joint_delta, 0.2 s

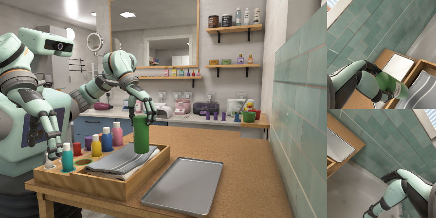R joints 134 101 -97 119 -125 96 -145, 504 -340 179, 0 0 -100, 95 -31 0, 81, tips 13 -11 103, 18 89 104, 4 90 106. L joints 137 39 -93 86 113 -81 93, 573 -48 180, 1 0 -100, -98 18 -1, 41, tips 12 -11 104, 18 -65 105, 3 -64 105. Torso joints 145. Base. Camera 859 -653 307, -33 93 -14, 94 33 0

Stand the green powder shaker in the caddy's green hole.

R501500501500500501499500t500500501i500500500m500500500 L534486497542519493557485t501481497i500514497m500507498 B500500500
